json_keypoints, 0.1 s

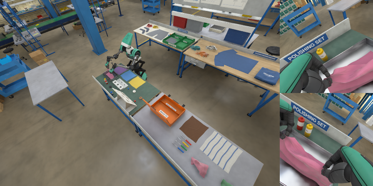R 617 -119 127, 6 19 -98, 100 4 7, 0, tips 16 45 124, 16 56 127, 6 45 63, -10 43 56, -22 42 51. L 660 50 117, 5 -21 -98, -99 11 -8, 0, tips 16 -39 123, 16 -54 124, 7 -45 63, -11 -43 56, -22 -42 51. Base. Camera 1342 1902 1656, -36 -52 -78, -72 68 -12
{"right": {"points": [610.0, -141.5, 245.0, 607.4, -119.6, 126.6, 627.4, -118.9, 128.0], "thumb": [15.5, 44.5, 123.8], "index": [15.8, 56.3, 126.8], "middle": [6.2, 44.9, 62.8], "ring": [-10.1, 42.8, 55.7], "little": [-21.8, 41.8, 50.9]}, "left": {"points": [653.8, 75.5, 233.9, 650.2, 51.4, 116.0, 670.0, 49.2, 117.5], "thumb": [16.0, -38.7, 123.0], "index": [16.5, -54.2, 123.8], "middle": [6.6, -44.9, 62.5], "ring": [-10.5, -43.2, 55.8], "little": [-22.1, -42.2, 51.3]}, "base": [0.0, 0.0, 0.000]}

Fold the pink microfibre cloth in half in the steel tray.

{"right": {"points": [605.6, -142.6, 250.5, 603.8, -120.7, 132.1, 623.8, -119.8, 133.7], "thumb": [21.2, 84.3, 98.5], "index": [25.7, 10.2, 97.1], "middle": [6.1, 44.9, 62.7], "ring": [-10.2, 43.0, 55.3], "little": [-21.1, 41.0, 51.2]}, "left": {"points": [640.3, 81.2, 243.2, 637.6, 55.9, 125.5, 657.5, 54.5, 127.1], "thumb": [17.2, -51.0, 118.5], "index": [18.5, -42.2, 118.8], "middle": [6.6, -45.0, 62.8], "ring": [-10.7, -43.5, 55.4], "little": [-21.7, -42.2, 51.3]}}
